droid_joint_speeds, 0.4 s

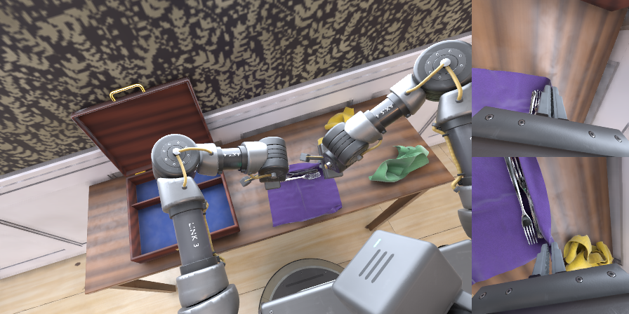R joints 112 12 -124 125 -64 -18 117, 488 -143 54, 37 -5 -93, 92 -13 38, 7. L joints 103 6 -111 112 -70 -18 96, 513 45 53, 38 -6 -92, 91 -14 38, 2. Torso joints 608. Base. Camera 128 145 883, 51 -1 -86, -26 -95 -15

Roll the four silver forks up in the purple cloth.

[-0.02, -0.34, -0.15, 0.30, -0.26, -0.46, 0.71, 0.94, 0.04, -0.16, -0.22, 0.34, -0.06, -0.49, 0.53, 1.00, -0.001, 0.000, 0.000, 0.000]
